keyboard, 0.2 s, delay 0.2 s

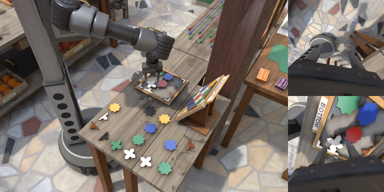R 45 1012 1023, 0 100 0, 99 0 10, 60. L -168 895 1510, 0 100 0, 99 0 -11, 80. Base. Camera 1879, 0 75 66, 100 0 0

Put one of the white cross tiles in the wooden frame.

R> a1 e1
